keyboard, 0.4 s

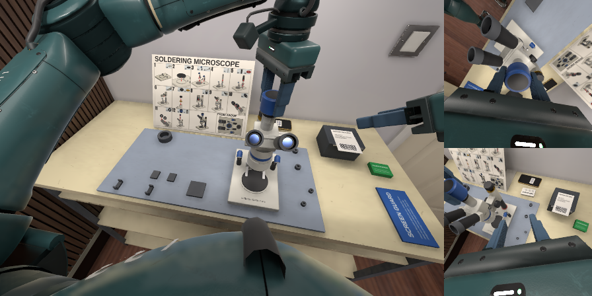R 289 190 259, -25 71 66, 93 0 36, 48. L 106 192 318, 1 100 1, -30 0 95, 48. Base. Head 10 46. Camera 1346, 0 72 70, 100 0 0

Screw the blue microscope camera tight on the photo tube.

L> s1 x7
